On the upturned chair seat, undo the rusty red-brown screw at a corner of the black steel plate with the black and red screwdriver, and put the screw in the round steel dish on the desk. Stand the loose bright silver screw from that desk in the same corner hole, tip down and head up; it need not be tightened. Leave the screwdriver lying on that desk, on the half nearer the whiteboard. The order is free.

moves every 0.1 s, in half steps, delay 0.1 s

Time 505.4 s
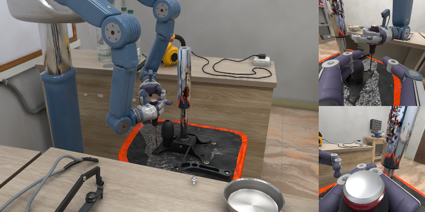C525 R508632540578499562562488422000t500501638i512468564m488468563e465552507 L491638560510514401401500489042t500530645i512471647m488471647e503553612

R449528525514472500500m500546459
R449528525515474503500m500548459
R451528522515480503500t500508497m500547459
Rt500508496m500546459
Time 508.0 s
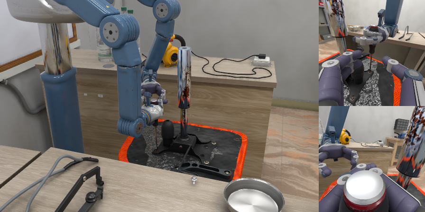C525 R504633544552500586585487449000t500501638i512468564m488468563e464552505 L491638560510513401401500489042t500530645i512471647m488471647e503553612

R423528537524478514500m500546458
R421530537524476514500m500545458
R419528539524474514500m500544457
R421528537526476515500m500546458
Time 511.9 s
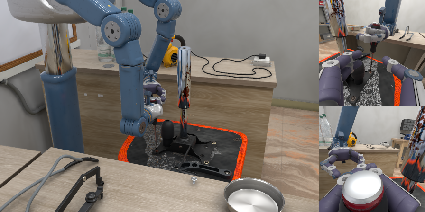C525 R502630545544499590589489456000t500501638i512468564m488468563e465551504 L491638560510514402401500489042t500530645i512471647m488471647e503552612

R496502502m500546458
R496502502m500545458
R496502502t500507498m500543456
R496502502m500546458
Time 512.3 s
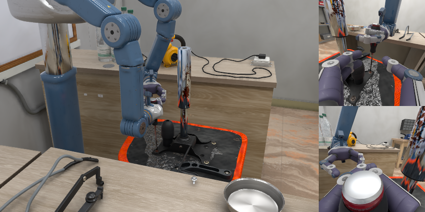C525 R502632545544499590589489456000t500501638i512468564m488468563e465552505 L491638560510514402401500489042t500530645i512471647m488471647e503552612

R496502502m500545459
R496502502t500507497m500545458
R494502501m500547459
R496504499
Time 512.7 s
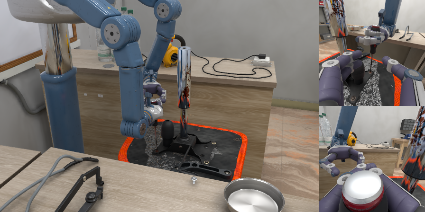C525 R502632545544499590589489456000t500501639i512468564m488468563e464552505 L491638560510514402401500489042t500530645i512471647m488471647e503552612

Rm500546460
R496496502m500545457 L500498500
Rm500548460 L500498500
Rm500547460
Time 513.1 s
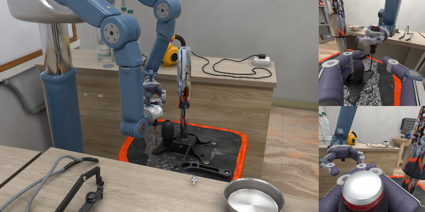C525 R502632546544500590589489456000t500501638i512468564m488468563e465552505 L492638560510514402401500489042t500530645i512471647m488471647e503552612

hold
Rm500549461
Rm500549460
Rm500547461
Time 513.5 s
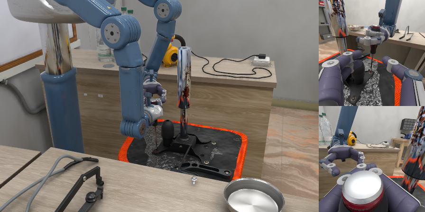C525 R502632545544499590589489456000t500501638i512468564m488468563e464552505 L492638560510514402401500489042t500530645i512471647m488471647e503552612

R496500502m500546459
R495502504498502499500m500550461
R495506504m500548461
R495506504
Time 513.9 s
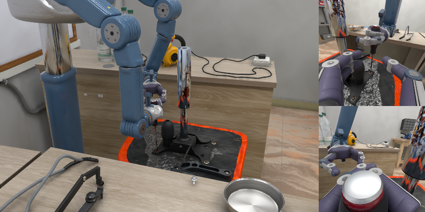C525 R502632546545500589589489456000t500501638i512468564m488468563e465552505 L492638560510514402401500489042t500530645i512471647m488471647e503552612

Rm500550461
hold
Rm500548461
Rm500547459
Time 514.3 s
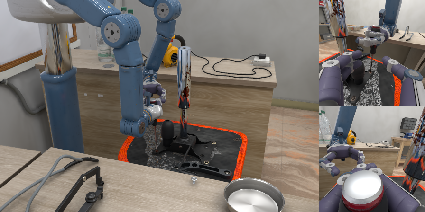C525 R502633546545501590589488456000t500501638i512468564m488468563e465552505 L491638560510514402401500489042t500530645i512471647m488471647e503552612

R496504499504502498500m500550461
R499504497504508498500m500548462
R503506495506514499500m500548461
R506506492506518499500m500550462
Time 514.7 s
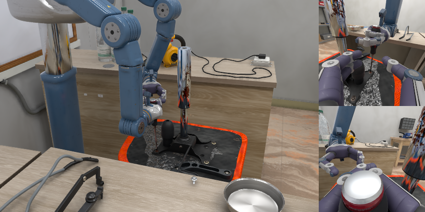C525 R503633546549500587587489452000t500501638i512468564m488468563e465551505 L491638560510514402401500489042t500530645i512471647m488471647e503552612

R506508492506518499500m500550461
R502508494506514499500t500508496m500548462
Rm500547459
R497506498505504496500m500550462
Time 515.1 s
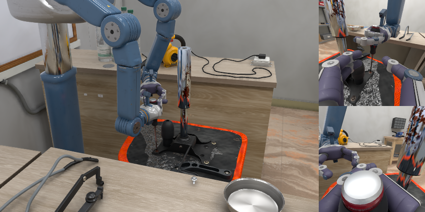C525 R504633545555501583583489445000t500501638i512468564m488468563e465551505 L491638560510514401401500489042t500530645i512471647m488471647e503552612

R497506498t500507497m500549462
R497508498m500548461
R501508496505510496500m500550462
R503510492505516496500m500550461
R504510491508520496500t500506498m500549462
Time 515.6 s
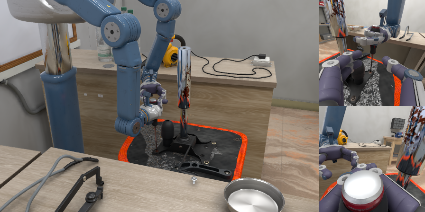C525 R504633544558500582581489443000t500501637i512468564m488468563e465551505 L491638560510514401401500489042t500530645i512471647m488471647e503552612

R504510491508520496500m500547459
R502510494506516495500m500550462
Rm500549462
Rm500548461
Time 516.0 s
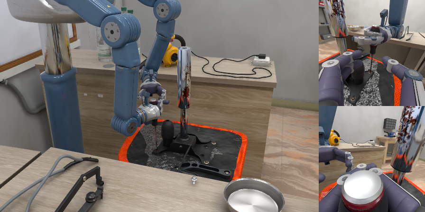C525 R506632543565500576575490435000t500501638i512468564m488468563e465551505 L491638560510514401401500489042t500530645i512471647m488471647e503552612

Rm500551462
R498510496m500550461
R500512493506510495500m500549462
R504512491506518495500m500547459
R505512489507522493500m500550462
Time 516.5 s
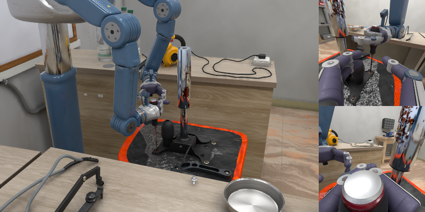C525 R506633543567500574574490433000t500501638i512468564m488468563e465551505 L491638560510514401401500489042t500530645i512471647m488471647e503552612

R504512488507522493500m500549462
R501512491507518493500m500548461
Rm500551462
Rm500550461
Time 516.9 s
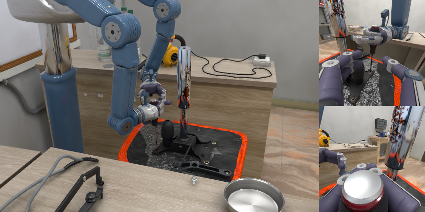C525 R507632541574499568567490427000t500501638i512468564m488468563e465552506 L491638560510514401401500489042t500530645i512471647m488471647e503552612

Rm500549462
Rm500547460
R500514493506512492500m500551462
R502514490506518492500m500549462
R502514490506522492500m500548461
R502514490507522490500m500551462
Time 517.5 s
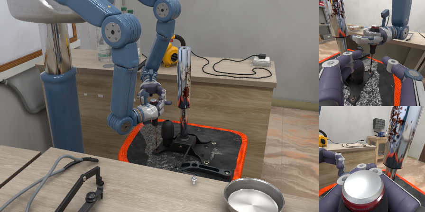C525 R508632540577499564564490423000t500501638i512468564m488468563e465552506 L491638560510514401401500489042t500530645i512471647m488471647e503552612

Rm500550461
R499514494504512491500m500549462
Rm500547460
Rm500551462
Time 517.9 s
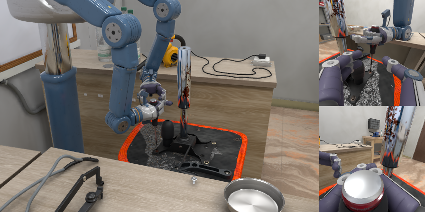C525 R508632540580499559559490420000t500501638i512468564m488468563e466552507 L491638560510514401401500489042t500530645i512471647m488471647e503552612

Rm500549462
R499514494504510491500m500548461
R500516493507514490500m500551462
R501516491507518490500m500550461
R500516490505522489500m500549462
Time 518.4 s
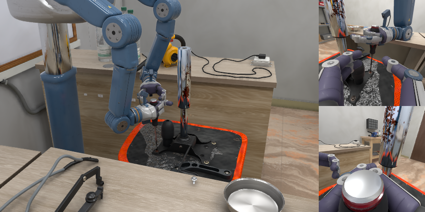C525 R509632539583499556556491418000t500501638i512468564m488468563e466552507 L491638560510514401401500489042t500530645i512471647m488471647e503552612

R500516490505520489500t500507497m500547460
Rm500550462
Rm500549462
R499516494m500548461
Rm500551462
Rm500550461
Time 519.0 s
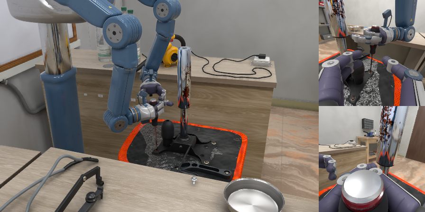C525 R509632538585499552552491415000t500502638i512468564m488468563e466553508 L491638560510514401401500489042t500530645i512471647m488471647e503552612

Rm500549462
R499512494502510490500m500547460
R502508494m500550462
R503508492503510492500m500549462
R502506494502510494500m500548461
R501506496m500551462
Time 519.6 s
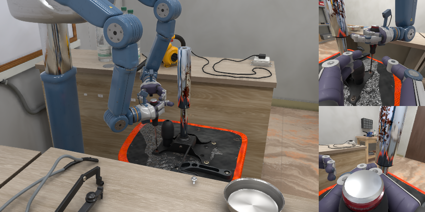C525 R510632538586499551551492414000t500502638i512468564m488468563e466552508 L492638560510514402401500489042t500530645i512471647m488471647e503552612

Rm500550461
Rm500549462
Rm500547460
Rm500550462
R497504498m500549462
R497502498497504493500m500548461
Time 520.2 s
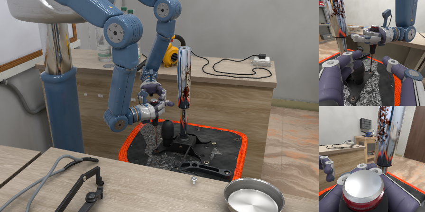C525 R510632538587499550550492414000t500502638i512468564m488468563e466553508 L491638560510514401401500489042t500530645i512471647m488471647e503552612

R498502499497502493500m500551462
R497502501496502495500m500550461
Rm500549462
Rm500547460
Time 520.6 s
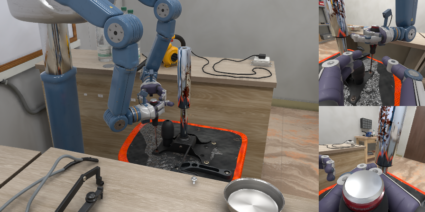C525 R510632538587499550550491414000t500502638i512468564m488468563e466553508 L492638560510514402401500489042t500530645i512471647m488471647e503552612

Rm500550462
Rm500549462
Rm500548461
R499500494498512496500m500551462
R501500488499522497500m500550461
R501500484501528496500m500549462
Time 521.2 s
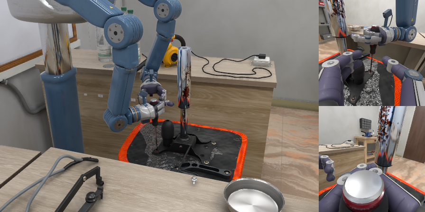C525 R510632537589499546545491411000t500502638i512468564m488468563e467553510 L492638560510514402401500489042t500530645i512471647m488471647e503552612

R499500484498530496500m500547460
R499500484498530496500m500550462
R500500486499528497500m500549462
R498500489499520497500m500548461
